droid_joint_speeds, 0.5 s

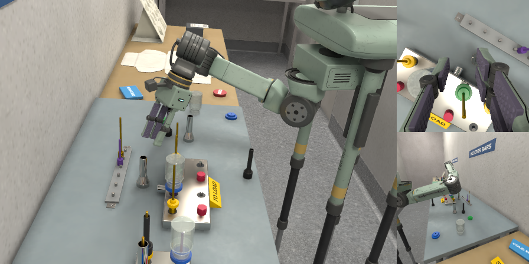R joints 39 102 -63 109 91 -98 -125, 718 149 180, 38 12 -92, 28 -96 -1, 35. Torso joints 606. Base. Camera 883 1099 715, -25 -85 -47, -97 24 7

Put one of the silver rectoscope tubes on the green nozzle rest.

[0.18, -0.28, -0.05, 0.06, -0.12, 0.18, -0.62, 0.71, 0.001, 0.000, 0.000, 0.000]
